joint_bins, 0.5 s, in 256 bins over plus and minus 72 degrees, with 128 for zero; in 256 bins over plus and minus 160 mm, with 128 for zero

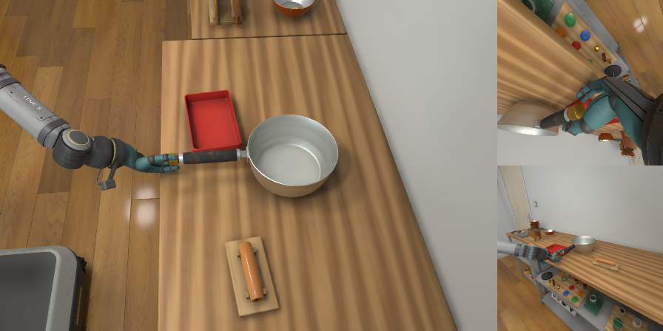R joints -51 58 -73 101 -58 -51 -63, 662 18 67, 100 1 0, 0 38 -92, 50, tips 12 6 104, 20 69 105, 5 69 105. Torso joints 471. Base. Camera 736 -580 868, 9 58 -81, 99 -11 4

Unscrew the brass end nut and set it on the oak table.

171 125 174 122 164 79 163 152 128 129 128 128 128 128 128 128 128 128 128 128 128
